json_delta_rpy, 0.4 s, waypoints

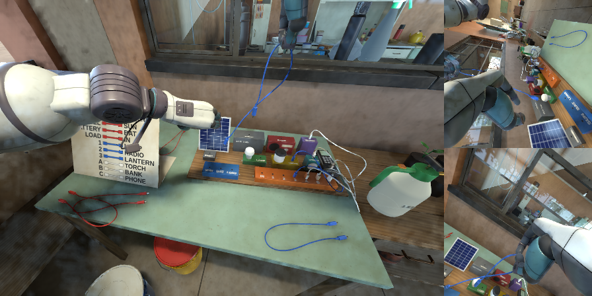R 681 -71 520, 29 -1 -96, 96 -1 29, 0, tips 24 48 134, 28 64 135, 9 55 80. L 645 117 306, 73 -6 -68, -4 99 -13, 11, tips 21 -36 153, 23 -80 155, 9 -55 93. Base. Camera 230 12 585, 75 10 -66, 14 -99 0

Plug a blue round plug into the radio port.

{"right": {"position": {"x": 6.0, "y": -3.8, "z": 16.0}, "rotation": {"roll": 0.1, "pitch": -0.7, "yaw": 0.7}, "thumb": {"thumb_x": 1.1, "thumb_y": 4.8, "thumb_z": -2.2}, "index": {"index_x": 0.8, "index_y": -4.0, "index_z": -2.1}, "middle": {"middle_x": 0.0, "middle_y": -0.2, "middle_z": 0.2}}, "left": {"position": {"x": 0.1, "y": 0.0, "z": 0.5}, "grip": 0.09, "thumb": {"thumb_x": 0.0, "thumb_y": -0.1, "thumb_z": 0.0}, "index": {"index_x": -0.1, "index_y": 0.1, "index_z": 0.0}, "middle": {"middle_x": 0.0, "middle_y": 0.0, "middle_z": 0.1}}}
